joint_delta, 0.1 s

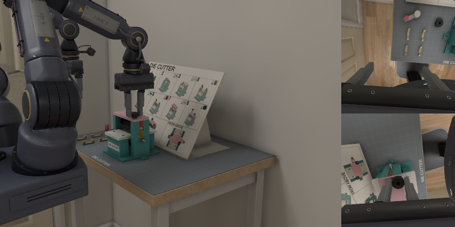R joints -80 53 -87 116 38 64 80, 366 -124 151, -1 1 -100, -97 22 1, 27. L joints -23 6 -12 121 -21 59 17, 339 199 170, 0 -1 -100, -10 -99 1, 110. Torso joints 502. Base. Camera -352 -1029 422, 67 70 -23, 72 -69 1

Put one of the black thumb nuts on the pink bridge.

R502488513500486487466517 B500500500
